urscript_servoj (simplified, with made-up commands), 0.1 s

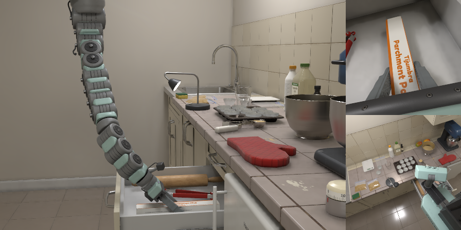R joints 93 15 -3 2 51 -18 70, 366 -529 644, 70 -12 -71, -17 -99 0, 47. Torso joints 400. Base. Camera -51 -1881 1236, 28 95 -16, 96 -28 -1
servoj([1.6192, 0.2593, -0.0549, 0.0361, 0.8851, -0.3229, 1.2218])
rq_move(145)
set_torso([0.400])
set_base([0.000, 0.000, 0.0000])

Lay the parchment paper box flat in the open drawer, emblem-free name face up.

servoj([1.6099, 0.2689, -0.0495, 0.0194, 0.9179, -0.3156, 1.1821])
rq_move(87)
set_base([0.000, 0.000, 0.0001])
